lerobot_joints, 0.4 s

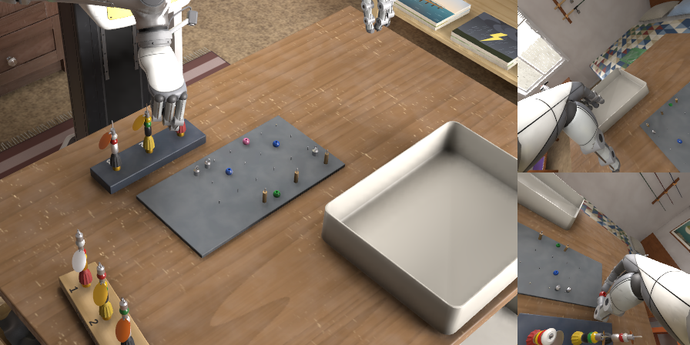R joints 109 70 -91 112 -105 79 -102, 590 -213 134, 1 -11 -99, 98 -21 3, 2, tips 18 38 122, 19 64 124, 7 48 74, -11 45 66. L joints 99 54 -55 100 77 -98 65, 678 136 323, 0 0 -100, -100 0 0, 104, tips 9 10 133, 25 -112 135, 6 -113 135, -11 -113 131. Torso joints 570. Camera 1686 -809 1203, -58 43 -69, 56 83 5
{"right_j1.pos": 108.9, "right_j2.pos": 69.6, "right_j3.pos": -91.3, "right_j4.pos": 112.2, "right_j5.pos": -105.3, "right_j6.pos": 78.9, "right_j7.pos": -102.4, "right_grip.pos": 2, "right_thumb_x.pos": 17.6, "right_thumb_y.pos": 37.7, "right_thumb_z.pos": 122.1, "right_index_x.pos": 18.5, "right_index_y.pos": 64.2, "right_index_z.pos": 123.8, "right_middle_x.pos": 6.9, "right_middle_y.pos": 47.7, "right_middle_z.pos": 73.8, "right_ring_x.pos": -11.1, "right_ring_y.pos": 44.7, "right_ring_z.pos": 65.5, "left_j1.pos": 99.1, "left_j2.pos": 53.8, "left_j3.pos": -55.5, "left_j4.pos": 100.1, "left_j5.pos": 77.1, "left_j6.pos": -97.6, "left_j7.pos": 65.3, "left_grip.pos": 100, "left_thumb_x.pos": 8.8, "left_thumb_y.pos": 10.0, "left_thumb_z.pos": 133.1, "left_index_x.pos": 24.9, "left_index_y.pos": -112.5, "left_index_z.pos": 134.8, "left_middle_x.pos": 6.5, "left_middle_y.pos": -112.6, "left_middle_z.pos": 135.3, "left_ring_x.pos": -11.3, "left_ring_y.pos": -113.2, "left_ring_z.pos": 131.3, "t1.pos": 570.1}

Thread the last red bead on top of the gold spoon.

{"right_j1.pos": 109.5, "right_j2.pos": 79.0, "right_j3.pos": -87.8, "right_j4.pos": 117.7, "right_j5.pos": -99.9, "right_j6.pos": 71.9, "right_j7.pos": -120.1, "right_grip.pos": 0, "right_thumb_x.pos": 17.6, "right_thumb_y.pos": 40.8, "right_thumb_z.pos": 121.3, "right_index_x.pos": 18.7, "right_index_y.pos": 61.1, "right_index_z.pos": 122.7, "right_middle_x.pos": 6.9, "right_middle_y.pos": 47.7, "right_middle_z.pos": 73.7, "right_ring_x.pos": -11.0, "right_ring_y.pos": 44.3, "right_ring_z.pos": 65.9, "left_j1.pos": 99.1, "left_j2.pos": 53.8, "left_j3.pos": -55.5, "left_j4.pos": 100.1, "left_j5.pos": 77.1, "left_j6.pos": -97.6, "left_j7.pos": 65.3, "left_grip.pos": 100, "left_thumb_x.pos": 8.8, "left_thumb_y.pos": 10.0, "left_thumb_z.pos": 133.1, "left_index_x.pos": 24.9, "left_index_y.pos": -112.5, "left_index_z.pos": 134.8, "left_middle_x.pos": 6.5, "left_middle_y.pos": -112.6, "left_middle_z.pos": 135.3, "left_ring_x.pos": -11.3, "left_ring_y.pos": -113.2, "left_ring_z.pos": 131.3, "t1.pos": 570.1}
